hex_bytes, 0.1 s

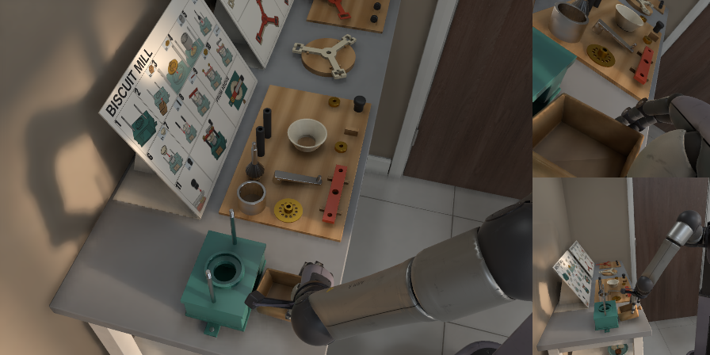R 50 834 394, -24 97 11, 40 0 92, 64, tips 13 1 104, 20 77 105, 6 77 105, -8 36 47. Base. Camera 893, 0 79 61, 100 1 0

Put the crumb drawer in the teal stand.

800800800800800800654800800800800800800800800800800800800800800800
